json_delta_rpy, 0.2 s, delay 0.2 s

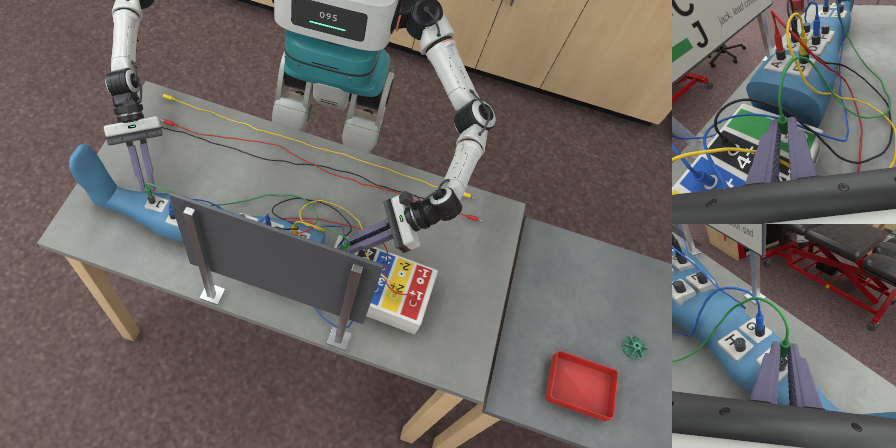R 675 -309 139, 67 43 -60, 54 -84 0, 11. L 665 221 113, 37 -73 -57, -89 -45 -1, 11. Base. Camera 1360 262 1449, -48 -6 -87, -26 96 8

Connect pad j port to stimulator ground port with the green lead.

{"right": {"position": {"x": -0.3, "y": -0.4, "z": -15.4}, "rotation": {"roll": -0.2, "pitch": 0.5, "yaw": 0.0}, "grip": 0.00}, "left": {"position": {"x": 0.4, "y": 0.3, "z": -15.9}, "rotation": {"roll": 0.3, "pitch": 0.2, "yaw": 0.0}, "grip": 0.00}}
